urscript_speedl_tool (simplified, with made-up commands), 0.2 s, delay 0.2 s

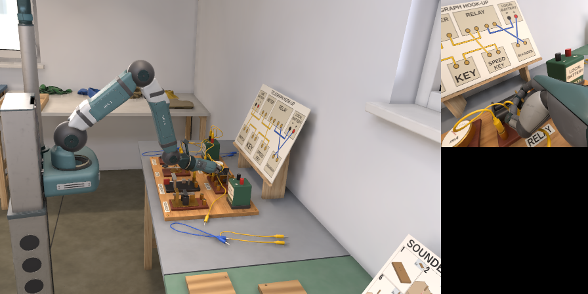R 24 672 1608, 38 52 76, 90 -1 -44, 0, tips 20 38 104, 20 51 106, 7 44 68. Base. Camera 755, 2 33 94, 100 -7 0

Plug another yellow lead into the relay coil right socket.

speedl(in_tool([-0.006, 0.000, 0.002, 0.00, 0.00, 0.00]), a=5)
rq_move(255)
set_thumb([0.000, 0.000, 0.000])
set_index([0.003, -0.006, -0.001])
set_middle([0.000, 0.000, -0.007])
set_base([0.000, 0.000, 0.00])
